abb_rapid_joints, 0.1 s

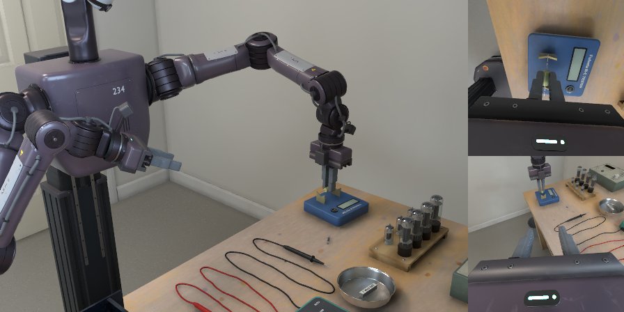R joints 29 30 -11 145 -84 -13 -91, 363 11 247, 32 84 -44, 94 -35 0, 44. L joints 115 62 -126 83 -78 13 12, 501 440 72, 0 0 -100, 99 -11 0, 10. Torso joints 711. Camera 1240 -654 708, -66 65 -38, 71 70 -3
T_ROB_R: MoveAbsJ [29.3,30.0,-10.7,144.6,-83.8,-13.1,-90.8], vmax, fine, tool0;
T_ROB_R: g_MoveTo 43.5;
T_ROB_L: MoveAbsJ [115.1,61.5,-125.7,82.6,-78.3,13.4,12.1], vmax, fine, tool0;
T_ROB_L: g_MoveTo 9.8;
Set_torso [710.5];

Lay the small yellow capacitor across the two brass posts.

T_ROB_R: MoveAbsJ [29.3,30.0,-10.6,144.6,-83.8,-13.1,-90.8], vmax, fine, tool0;
T_ROB_L: MoveAbsJ [113.8,61.7,-125.7,82.6,-76.9,12.8,12.4], vmax, fine, tool0;
T_ROB_L: g_MoveTo 0.0;
